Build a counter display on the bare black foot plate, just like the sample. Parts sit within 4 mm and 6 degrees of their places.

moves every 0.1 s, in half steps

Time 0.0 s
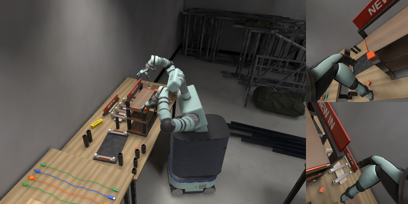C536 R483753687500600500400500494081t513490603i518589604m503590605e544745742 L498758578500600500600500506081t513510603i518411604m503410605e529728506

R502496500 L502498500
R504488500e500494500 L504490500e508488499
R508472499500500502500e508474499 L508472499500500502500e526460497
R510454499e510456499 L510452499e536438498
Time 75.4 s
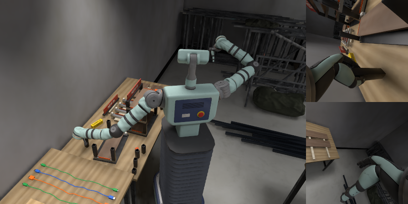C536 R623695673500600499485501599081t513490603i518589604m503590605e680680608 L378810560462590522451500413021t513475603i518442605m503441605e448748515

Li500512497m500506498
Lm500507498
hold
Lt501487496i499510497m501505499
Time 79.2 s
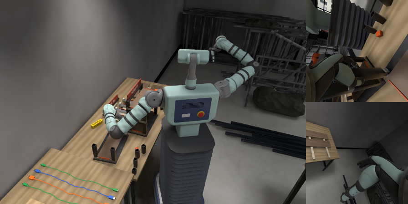C536 R623695673500600499485501599081t513490603i518589604m503590605e680680608 L451796588509590544402500521021t513476604i517444605m503443605e449746510

L500506498
L502506498
L502506498
L500506498
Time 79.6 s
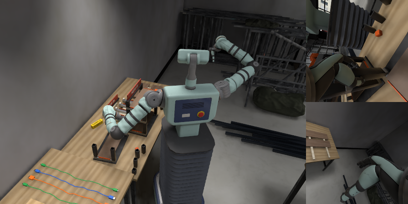C536 R623695673500600499485501599081t513490603i518589604m503590605e680680608 L451798588510589544402500521021t513476604i517444605m503443605e450747510

L500506498
L502506498
L502508498
L500508498
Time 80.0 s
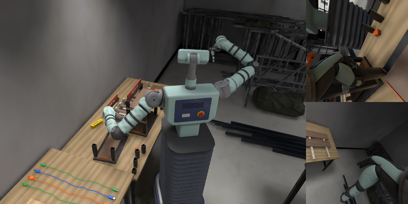C536 R623695673500600499485501599081t513490603i518589604m503590605e680680608 L451801588510589544402501521021t513476604i517444605m503443605e451748510

L500506500
L502506500t500486496i500510498
L502504498
hold
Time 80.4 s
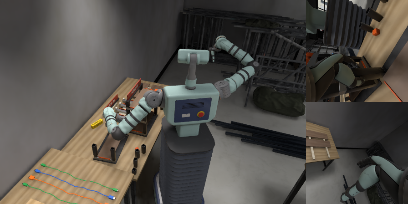C536 R623695673500600499485501599081t513490603i518589604m503590605e680680608 L451802588510589544402500521021t513476604i517444605m503443605e451749511

hold
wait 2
Lt500493498i500505498m500502499
Lt501500500i500501500m500501500
Lt500501500i500499500m500499500
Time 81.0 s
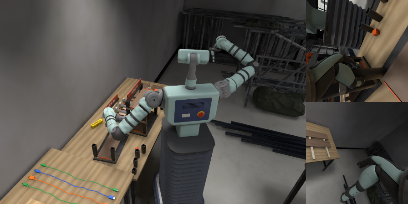C536 R623695673500600499485501599081t513490603i518589604m503590605e680680608 L451803588510589544402500521023t513478604i518443605m503442605e451749511

Lt500501500i500498500m500498500
Lt500501500i500497500m500497500
Lt500502500i500497500m500497500
Lt500502500m500499500
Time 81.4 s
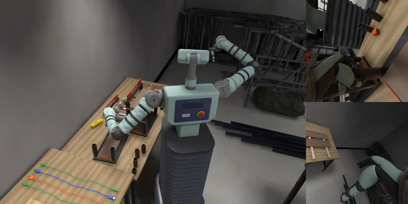C536 R623695673500600499485501599081t513490603i518589604m503590605e680680608 L451803588510589544402500521027t513479604i518440605m503439605e452749511

hold
L502484498t500506500i500495500m500496500
L502458498t500508500i500493500m500493500
L496436500500498500500t500508500m501494500
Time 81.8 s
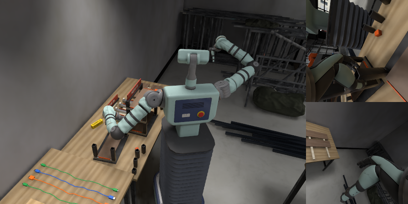C536 R623695673500600499485501599081t513490603i518589604m503590605e680680608 L451799588510589544402500521036t512484604i518435605m503436605e450747510

L490430501500494500500
L480444504498490500500
L469472507496486500500
L461490512494482501500
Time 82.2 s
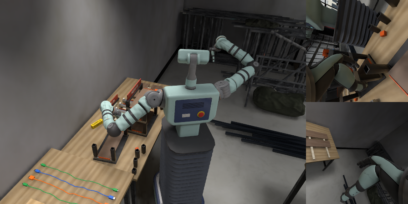C536 R623695673500600499485501599081t513490603i518589604m503590605e680680608 L445788589506590543401500512044t512489604i518433605m504433605e446740509

L459496512494482501500
L459498512494480501500
L457498512494480501500
L457496512494480501500
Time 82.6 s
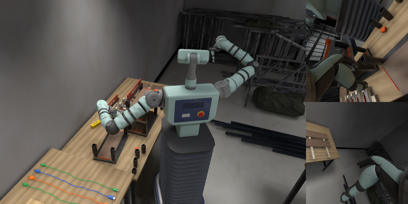C536 R623695673500600499485501599081t513490603i518589604m503590605e680680608 L435788592500592538400501498044t512489604i518433605m504433605e443739513

L459496512494480501500
L466496521494476501500
L475498535490468499500e493508527
L486498542490466499500
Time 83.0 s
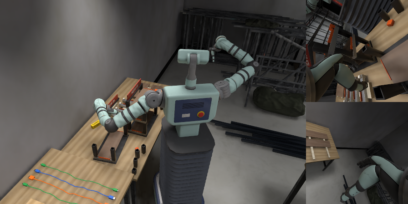C536 R623695673500600499485501599081t513490603i518589604m503590605e680680608 L428788598493595531403501477044t512489604i518433605m504433605e441739518

L496498539492472499500
L505504546492470497500
L508516563489458495500
L510530581485446493500
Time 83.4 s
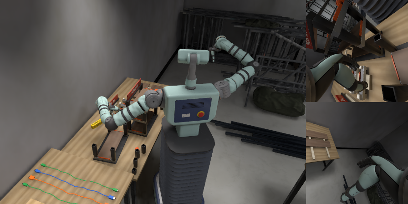C536 R623695673500600499485500599081t513490603i518589604m503590605e680680608 L429792610489597520413500451044t512489604i518433605m504433605e440741525

L509542594485438489500
L510550598487436487500
L510554600488436485500
L509550592490440485500
